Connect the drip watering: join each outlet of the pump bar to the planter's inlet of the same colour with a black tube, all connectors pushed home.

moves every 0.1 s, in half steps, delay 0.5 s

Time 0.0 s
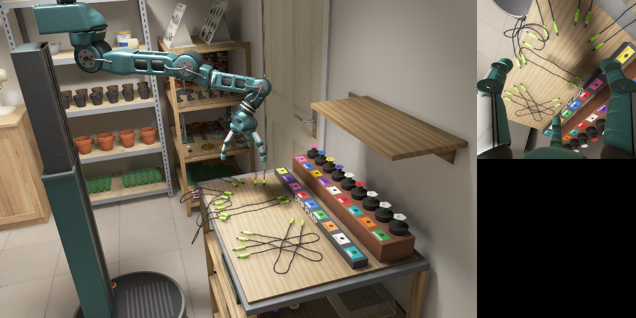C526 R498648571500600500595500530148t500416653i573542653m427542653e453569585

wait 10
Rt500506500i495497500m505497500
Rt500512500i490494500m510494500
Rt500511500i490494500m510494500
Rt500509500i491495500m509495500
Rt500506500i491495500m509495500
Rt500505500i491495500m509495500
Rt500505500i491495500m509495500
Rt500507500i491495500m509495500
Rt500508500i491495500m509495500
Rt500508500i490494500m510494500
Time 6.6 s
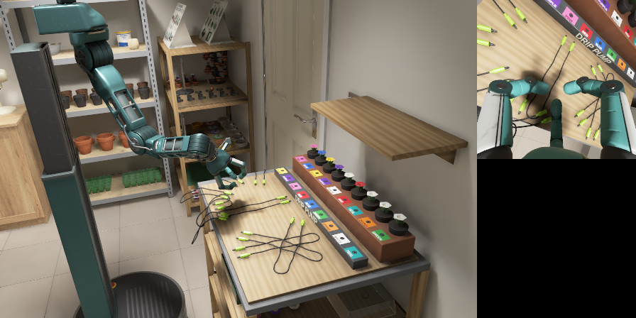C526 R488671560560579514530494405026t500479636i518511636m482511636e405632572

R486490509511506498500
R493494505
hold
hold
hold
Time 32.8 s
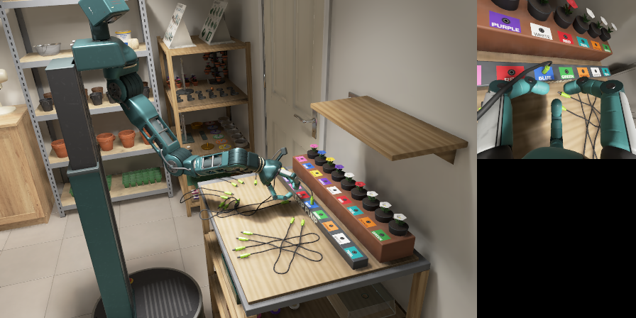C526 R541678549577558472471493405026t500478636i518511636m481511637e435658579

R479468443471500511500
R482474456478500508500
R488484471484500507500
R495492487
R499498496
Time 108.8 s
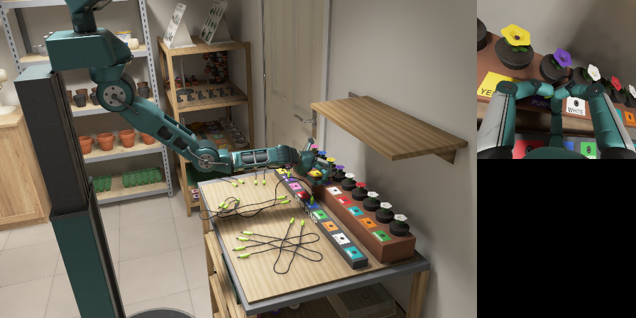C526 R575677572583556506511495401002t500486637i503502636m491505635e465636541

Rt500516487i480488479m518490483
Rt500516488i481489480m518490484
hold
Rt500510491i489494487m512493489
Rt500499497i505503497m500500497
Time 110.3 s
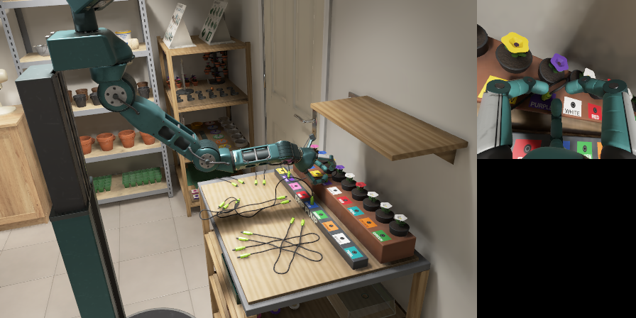C526 R575674572582557506511495401029t500477636i522513636m482510636e465636541

R469494500
R457488500
R449482498
R450478496
R462480496i500500499
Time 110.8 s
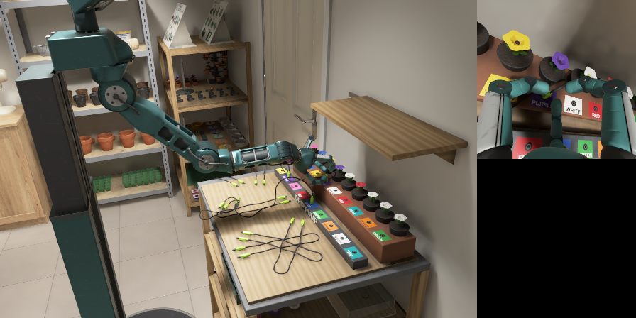C526 R574674572582557506511495401027t500478636i520512637m482510636e464636541

R476486497i501501500
R490494498
hold
hold
hold
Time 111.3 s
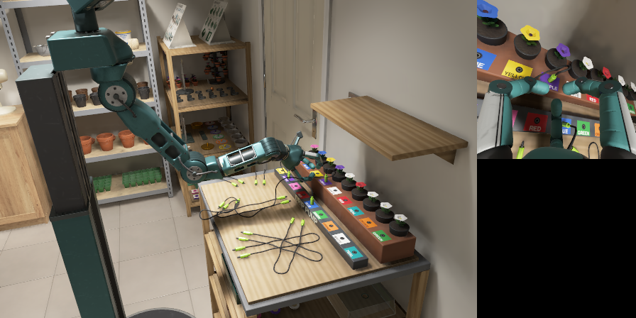C526 R562670572582557506511495401025t500478636i517510637m482510636e454645539

R481494502496498499500
R459492502492494500500
R427494499487490503500
R398496498483488505500
R383502495480488508500
R377510493478488510500
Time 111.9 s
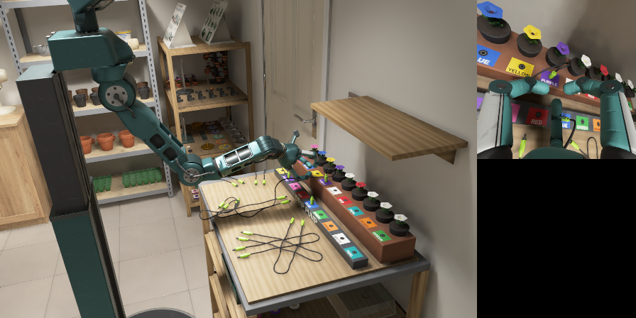C526 R560669571582557506511495401025t500478636i518510637m482510636e451647539

R377518493477486514500
R377526491476486516500
R380530490476486518500
R380532490476486520500
R380534490478484520500
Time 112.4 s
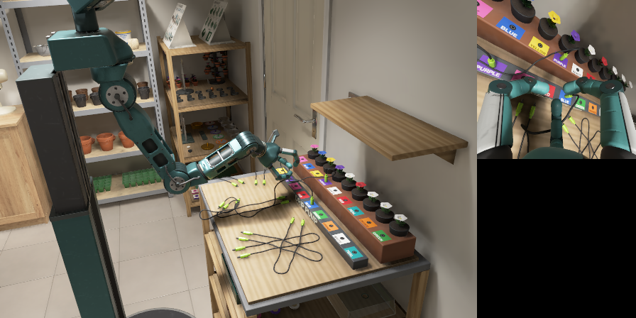C526 R538668571579561505520482404025t500478636i518510637m482510636e436654538

R382536488479482522500
R386536487479480524500
R396536487481480523500
R422530490484484517500
R448520494489490512500
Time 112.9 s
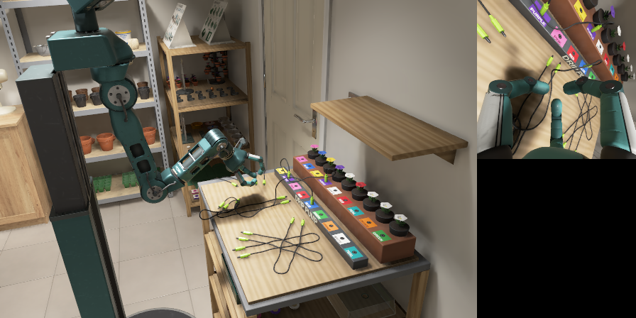C526 R505675568570572501536466413025t500478636i518510637m482510636e416660535

R476510497494496507500
R494504499
R500500500500500502500
hold
hold
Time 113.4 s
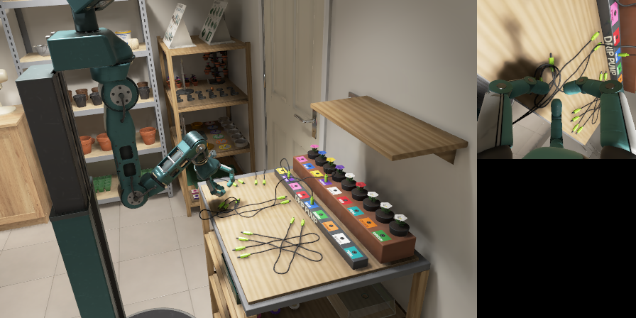C526 R476684565556583498556460428025t500478636i518510637m482510636e402660529

R504510503499500506500
R507522507498502512500
R509536514492506521500
R511546518488508528500
R509544516489506526500
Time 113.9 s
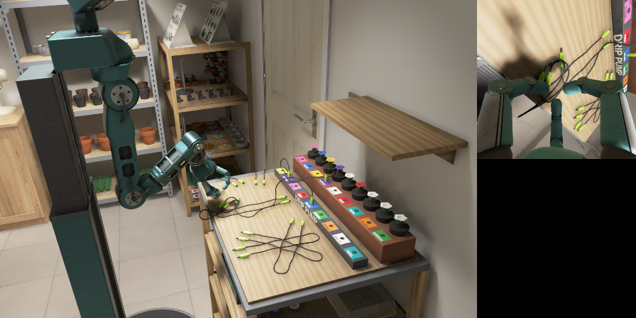C526 R473685564553585496559460430025t500478636i518510637m482510636e401660528

R508536510492504521500
R505526503496502511500
R505520497
R505514497
R502510498
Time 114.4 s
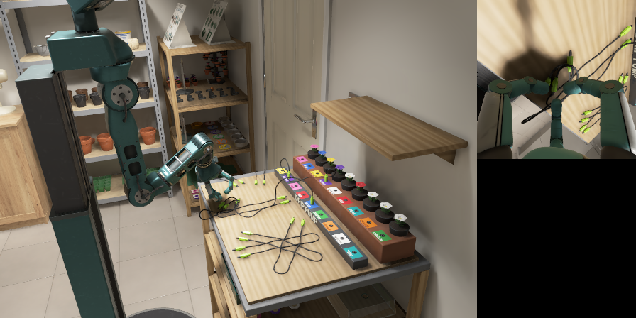C526 R474693567540591490562465430025t500478636i518510637m482510636e409660533

hold
Rt500500501
hold
hold
hold
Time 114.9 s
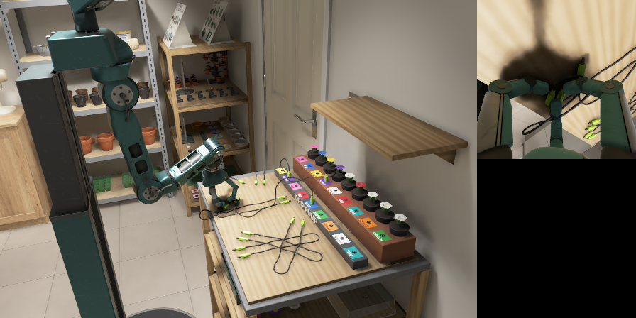C526 R476700568530594485564468430025t500478636i518510637m482510636e414660535

hold
Rt500505501i496497500m504498500
hold
Rt500505500i495497500m504497500
Rt500505500i495497500m504497500
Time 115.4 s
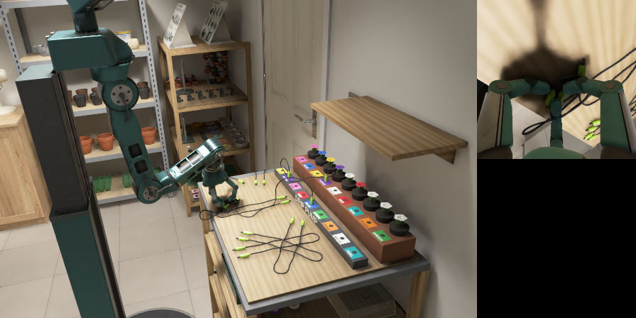C526 R475700568530594486564469430025t500479636i518510637m482510636e414660535

Rt500505500i495497500m504497500
Rt500502500i495497500m505497500
Rt500498499i495497499m505497499
Ri495497500m505497499
Ri495497500m506497499
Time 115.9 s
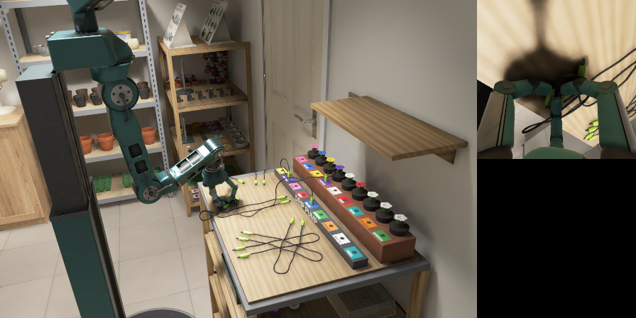C526 R476700568530594486564469430016t500483637i514508637m486508637e414660535

R500502500m505497499
Rt500501500i499500499m503498499
Rt500503499i497498496m504498496
Rt500506497i493496493m507496493
Rt500507496i491495493m509495492
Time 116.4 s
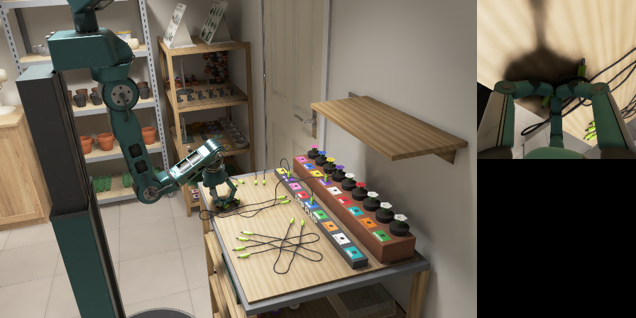C526 R476700568530594486564469430006t500484636i506504637m491505637e414660535

hold
Rt500507496m509495494
hold
hold
R500498498
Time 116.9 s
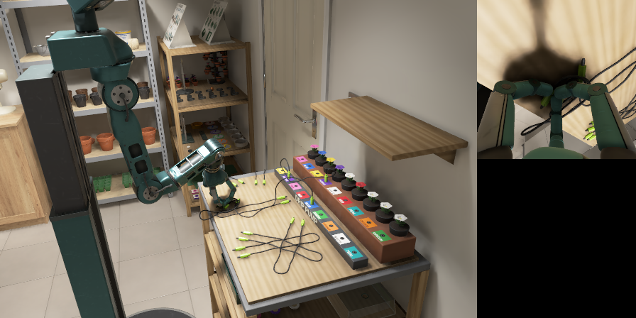C526 R476700568530594486564469430003t500485636i505503636m492504636e414660535

R500494498500500498500
R500486500503500495500
R500476500504500493500
R500468500507500487500
R498464500507500483500
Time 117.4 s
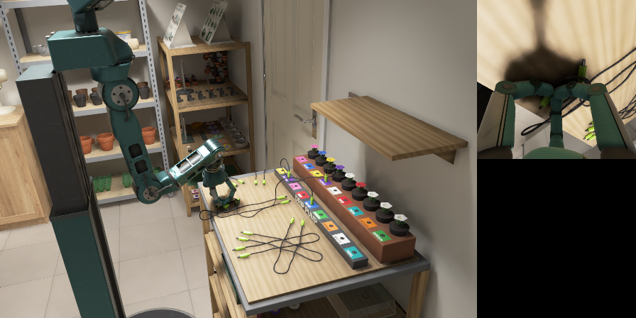C526 R476700568531594486564469430003t500485637i504503636m492504636e413660535

R498470500507500487500
R498478500506500491500
hold
R500498500500500498500
hold
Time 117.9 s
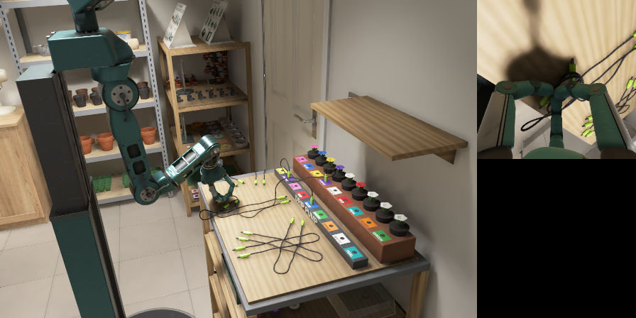C526 R476694568538592489561466428003t500485637i504503636m492504636e411660534

hold
hold
hold
R515490505507498493500
R532478513515494487500
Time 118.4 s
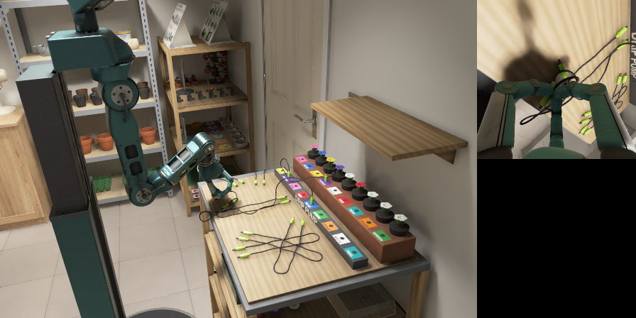C526 R476690568543590492559465427003t500485637i504502636m492504636e408660532

R553464519525490477500
R572454527533486466500
R586450530539482459500t500507495i491495493m510494493
R592454531542482455500
R594462529544484454500
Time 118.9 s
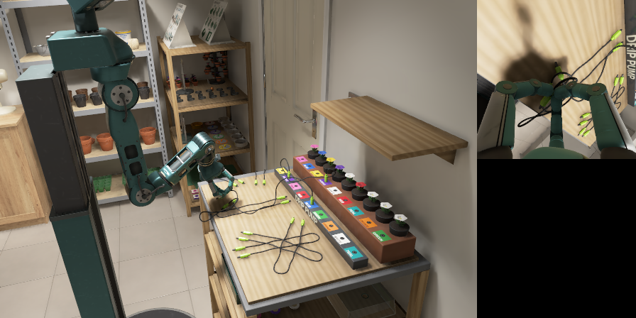C526 R478689569546589496559466427003t500485637i504502636m492505636e408660532

R594472527544486452500
R593480525544492452500
R590486520544498456500
R585492513543506460500
R584500509542512466500
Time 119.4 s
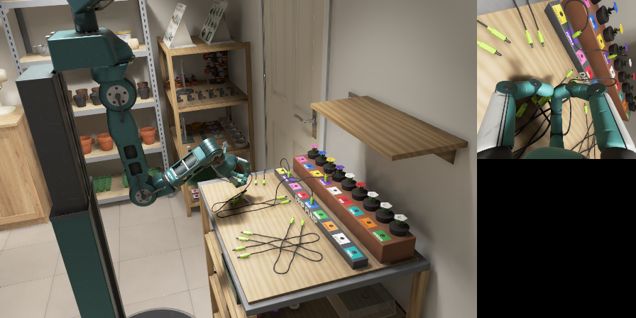C526 R500676577571563531559471425002t500486637i504502636m492505636e410660532

R581512504539518471500
R575522501533524478500
R564534499525526489500
R547540497515524495500
R529536498509516498500
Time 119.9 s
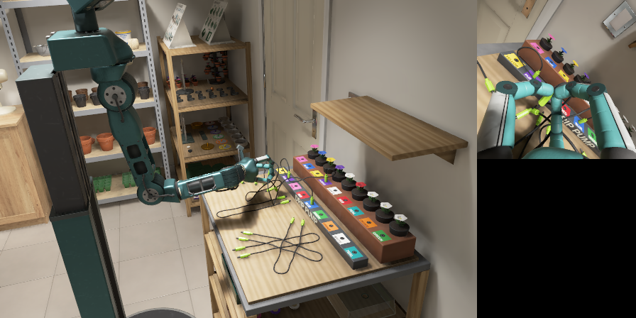C526 R525670583587513548550481416002t500486637i504502636m492505636e418660532

R513530498502508500500
R504526499
R500524500
R500522502500500502500
R498524502499500506500
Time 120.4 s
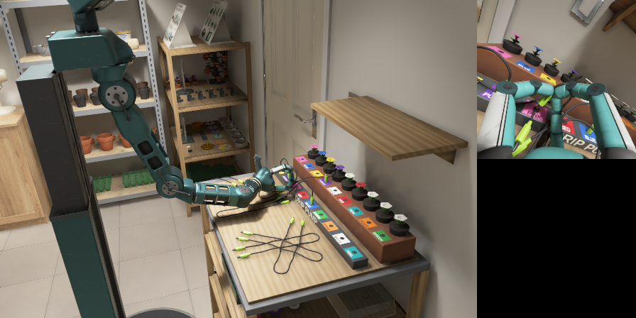C526 R543677582595491529529497404002t500486637i504502636m492505636e433656536

R498522502497498514500
R497522504495496524500
R495520503494498529500
R491520502494500531500t500508495
R492518500493500533500
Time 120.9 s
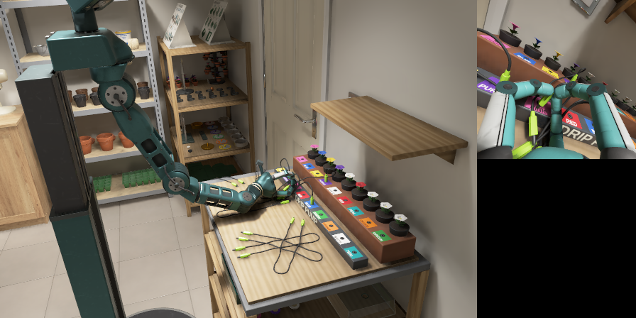C526 R544682582596491527527496404002t500485637i504502636m493504636e438654538

R492518500491500533500
R494516501491500533500i490494493m510494493
R494516501491500535500
R494514501491500533500
R494510499490502529500
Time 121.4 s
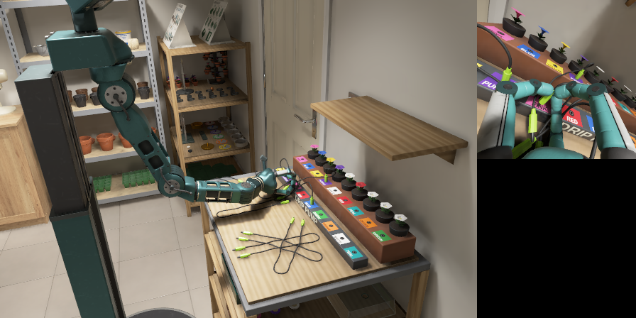C526 R545683582595511528529497404002t500485638i504503636m493504637e434655537

R496502499
R500490502495500503500
R507480504497498485500t500509493
R516472503497498473500t500507494i491495493m510494493
R514480501497500473500t500505496i494496496m507496496
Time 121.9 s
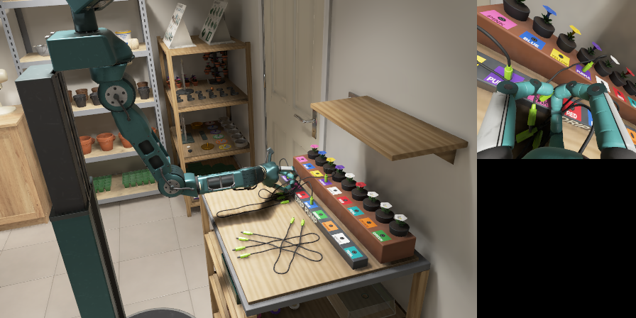C526 R545684582588539526529498404002t500485638i505503636m493504637e434655537

R510486500496500479500
R506494501
R502498500499500496500i495497496m506496496
hold
hold
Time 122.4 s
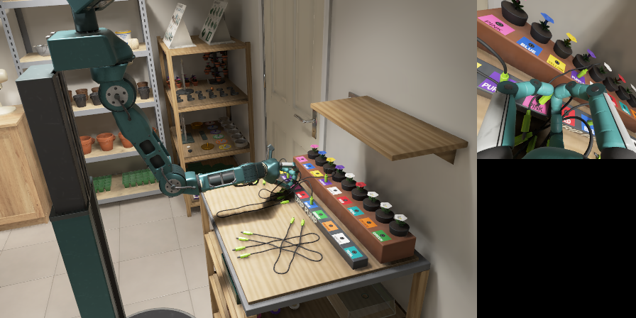C526 R546680582590534525529493405002t500486638i504502637m493504637e435655537

hold
hold
hold
hold
hold
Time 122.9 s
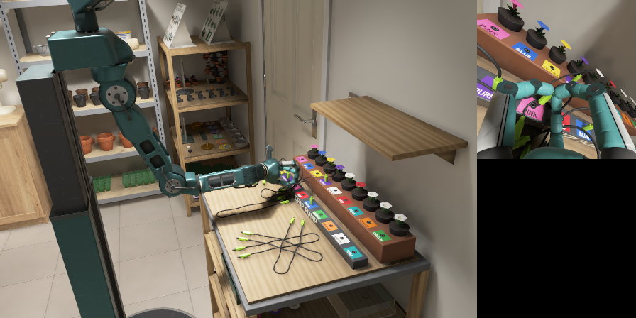C526 R548678582594525524528488405002t500486638i504502637m493504637e435655537

hold
hold
hold
hold
hold
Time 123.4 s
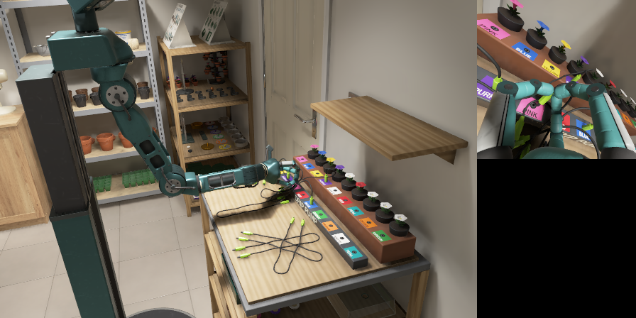C526 R548678582594526524528488405002t500486638i504502637m493504637e435655537

hold
R500492500
R498484502
R494472501
R490460500
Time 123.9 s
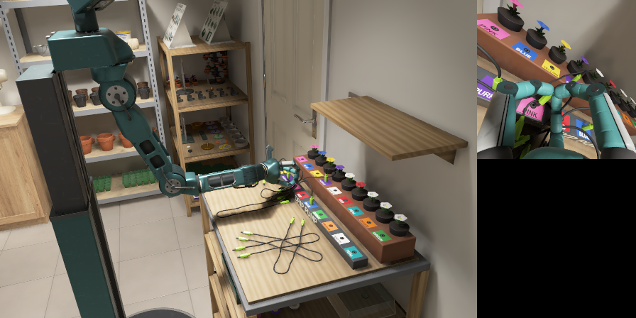C526 R548678582594526524528488405002t500486638i504502637m493504637e435655537

R488452498502498500500
R484446497502498502500
R476438499505496507500
R463430501507492514500
R445422501506488522500i494497496
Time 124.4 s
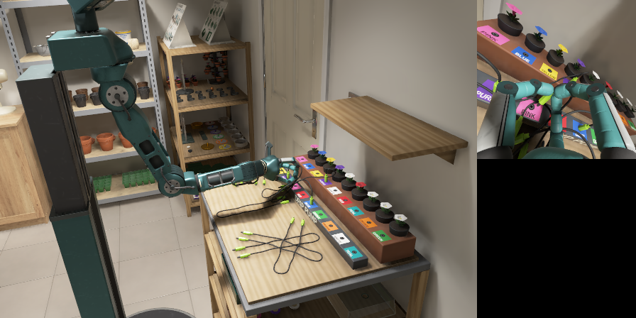C526 R547673582594526524528488405002t500486638i504502637m493504637e434655537

R432414503505488527500t500506496i493496495m508496495
R424410503502488529500t500507495i492496494m509495494
R422412503498488528500i491495493m509495493
R420412500495490524500t500508494m510494492
R421414498494494519500i490494492m511494492
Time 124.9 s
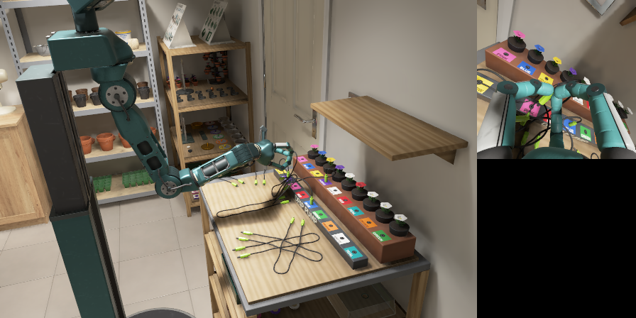C526 R539657582590532530533495406002t500486638i504502637m493504637e431656536

R423420499493496515500
R429428498492496509500
R445446497493498505500
R466466497
R484484499498500502500
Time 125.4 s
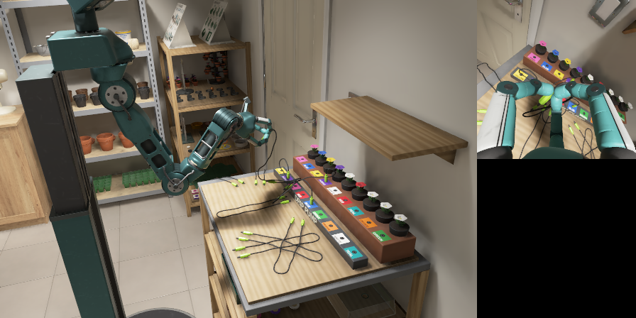C526 R520636583578551537542503409002t500486638i504502637m493504637e437654537

hold
hold
hold
hold
hold
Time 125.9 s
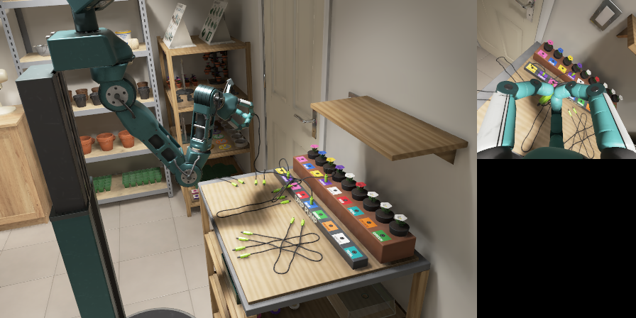C526 R503619581573559535543501410002t500486638i504502637m493504637e448648540

hold
hold
hold
hold
hold
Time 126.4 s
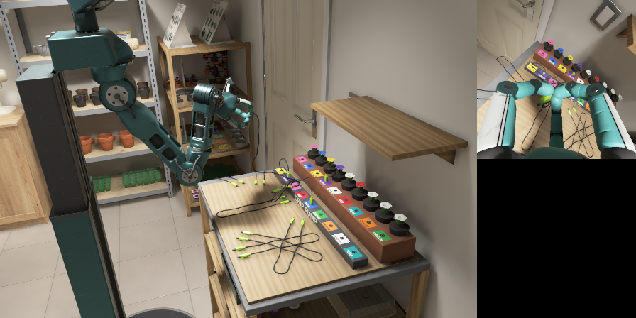C526 R503619581573559535543500410002t500486638i504502637m493504637e449648541

hold
hold
hold
hold
hold
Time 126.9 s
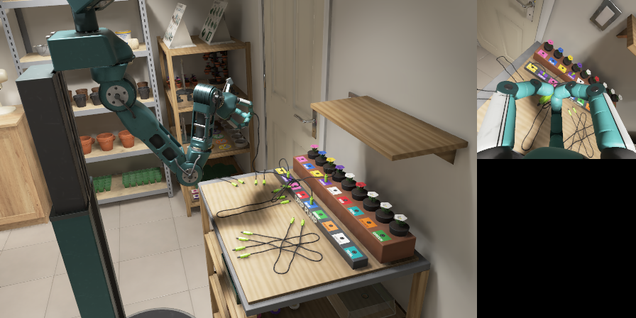C526 R503619581573559535543500410002t500486638i504502637m493504637e449648541

B497500500
B486500500
B470500500
B456500500
B448500500
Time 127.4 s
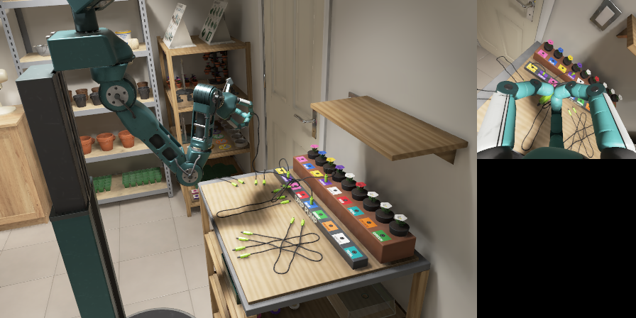C526 R503619581573559535543500410002t500486638i504502637m493504637e449648541

B447500500
B454500501
B466500501
B482500500
hold
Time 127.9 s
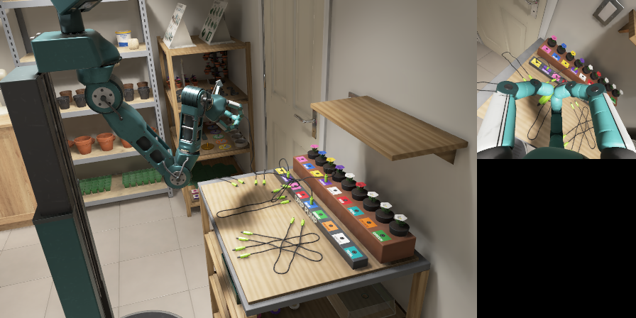C526 R494620579572559535543500410002t500486638i504502637m493504637e438648538

hold
hold
hold
hold
hold
